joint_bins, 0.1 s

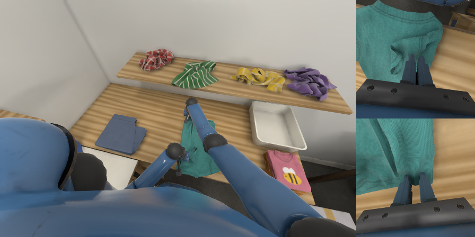R joints -27 45 37 -6 -72 29, 654 58 801, 21 0 -98, 0 100 0, 20. L joints -34 -16 127 2 -96 35, 326 40 830, 19 -17 -97, 0 99 -17, 8. Torso joints 661. Base. Camera 100 17 1576, 56 14 -82, 24 -97 0

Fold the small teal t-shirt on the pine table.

129 124 140 129 122 127 55 127 129 127 127 127 129 24 128 128 128 128
